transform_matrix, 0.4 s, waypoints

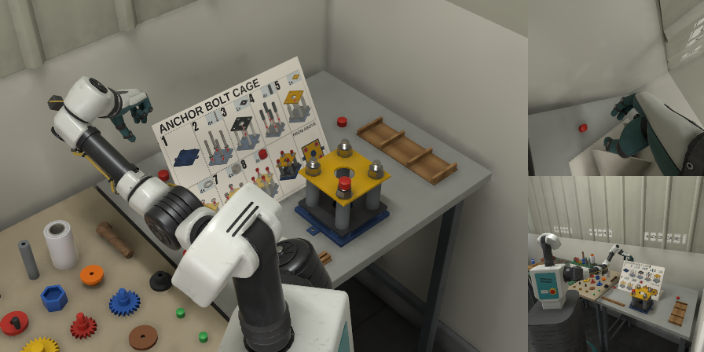R 531 -637 204, -20 -18 -96, 6 -98 18, 42, tips 15 19 124, 24 75 125, 6 75 125, -10 41 66, -21 39 60. Base. Camera -143 579 1237, 22 -72 -66, -96 -27 -2
matrix: 0.979 0.055 -0.198 0.531 0.019 -0.983 -0.183 -0.637 -0.204 0.175 -0.963 0.204; gripper: 0.042; thumb: 0.015 0.019 0.124; index: 0.024 0.075 0.125; middle: 0.006 0.075 0.125; ring: -0.010 0.041 0.066; little: -0.021 0.039 0.060
base: 0.000 0.000 0.000

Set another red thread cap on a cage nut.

matrix: 0.980 0.054 -0.190 0.530 0.019 -0.984 -0.179 -0.637 -0.197 0.172 -0.965 0.140; index: 0.023 0.075 0.126; middle: 0.005 0.075 0.126; little: -0.021 0.039 0.059
base: 0.000 0.000 0.001
